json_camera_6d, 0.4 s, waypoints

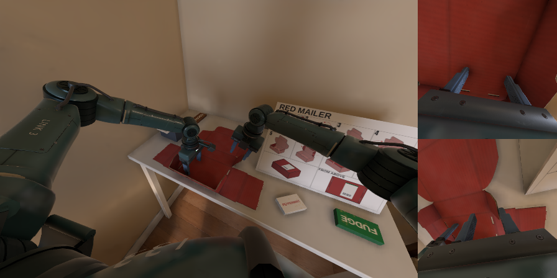R 128 62 600, -19 67 72, 84 50 -24, 50. L -70 117 629, 0 76 65, -50 56 -66, 80. Base. Camera 510, 0 -76 -64
{"right": {"position": [0.128, 0.062, 0.600], "rotation": [0.515, -0.557, 0.652, 0.835, 0.497, -0.235], "gripper": 0.050}, "left": {"position": [-0.070, 0.117, 0.629], "rotation": [0.868, 0.325, -0.377, -0.497, 0.561, -0.662], "gripper": 0.080}, "base": [0.000, 0.000, 0.000]}

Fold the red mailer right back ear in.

{"right": {"position": [0.085, 0.069, 0.636], "rotation": [0.513, -0.553, 0.657, 0.784, 0.612, -0.098], "gripper": 0.028}, "left": {"position": [-0.069, 0.132, 0.639], "rotation": [0.863, 0.321, -0.391, -0.506, 0.557, -0.659], "gripper": 0.079}, "base": [0.000, 0.000, 0.002]}
